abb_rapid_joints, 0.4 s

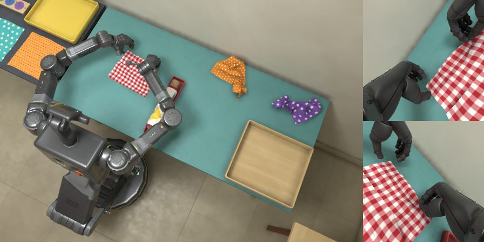R joints 90 26 -79 82 57 -70 45, 642 -77 48, -2 0 -100, 97 22 -2, 0, tips 15 45 122, 21 55 125, 4 55 124, -13 51 122, -28 53 109. L joints 89 25 -74 67 68 -62 15, 685 103 46, -1 1 -100, -89 46 2, 40, tips 15 -20 124, 21 -74 126, 4 -74 125, -13 -75 122, -27 -76 109. Torso joints 187. Base. Camera -3 -558 1626, 26 11 -96, 42 -91 1
T_ROB_R: MoveAbsJ [90.5,26.1,-78.9,82.2,56.5,-69.6,45.2], vmax, fine, tool0;
T_ROB_R: g_MoveTo 0.0;
T_ROB_R: Set_thumb [15.2,45.4,122.2];
T_ROB_R: Set_index [20.8,54.6,124.9];
T_ROB_R: Set_middle [4.1,55.2,124.5];
T_ROB_R: Set_ring [-12.8,51.1,121.7];
T_ROB_R: Set_little [-27.6,53.2,109.1];
T_ROB_L: MoveAbsJ [89.4,24.7,-74.5,67.3,68.2,-61.9,15.2], vmax, fine, tool0;
T_ROB_L: g_MoveTo 39.8;
T_ROB_L: Set_thumb [14.8,-19.5,124.5];
T_ROB_L: Set_index [21.2,-74.2,125.7];
T_ROB_L: Set_middle [3.7,-74.5,125.2];
T_ROB_L: Set_ring [-12.7,-74.8,121.7];
T_ROB_L: Set_little [-27.2,-76.3,109.3];
Set_torso [186.9];
Set_base [0.0,0.0,0.0];

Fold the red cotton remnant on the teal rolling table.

T_ROB_R: MoveAbsJ [91.4,27.1,-78.2,85.5,57.0,-72.0,46.6], vmax, fine, tool0;
T_ROB_R: Set_thumb [16.2,49.9,120.6];
T_ROB_R: Set_index [21.1,49.9,122.7];
T_ROB_R: Set_middle [4.2,54.1,124.0];
T_ROB_R: Set_ring [-12.8,51.4,121.7];
T_ROB_R: Set_little [-27.5,53.6,109.1];
T_ROB_L: g_MoveTo 39.5;
T_ROB_L: Set_thumb [14.9,-19.4,124.5];
T_ROB_L: Set_middle [3.8,-74.6,125.2];
T_ROB_L: Set_ring [-12.6,-74.5,121.7];
T_ROB_L: Set_little [-27.1,-76.5,109.3];
